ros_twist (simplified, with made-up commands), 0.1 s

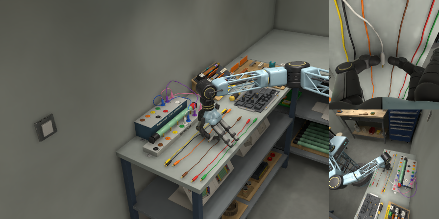R 742 -9 10, -11 0 -99, -99 10 11, 18, tips 0 -22 158, 30 125 157, 0 19 160, -30 125 157. Base. Camera 141 1331 1099, 46 -71 -52, -86 -51 -7

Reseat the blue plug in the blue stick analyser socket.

twist: {linear: {x: 0.000, y: 0.000, z: 0.040}, angular: {x: 0.00, y: 0.00, z: 0.00}}
gripper: {position: 0.017}
thumb: {thumb_x: 0.000, thumb_y: 0.000, thumb_z: 0.000}
index: {index_x: 0.000, index_y: 0.000, index_z: 0.000}
middle: {middle_x: 0.000, middle_y: 0.000, middle_z: 0.000}
ring: {ring_x: 0.000, ring_y: 0.000, ring_z: 0.000}
cmd_vel: {linear: {x: 0.000, y: 0.000}, angular: {z: 0.00}}
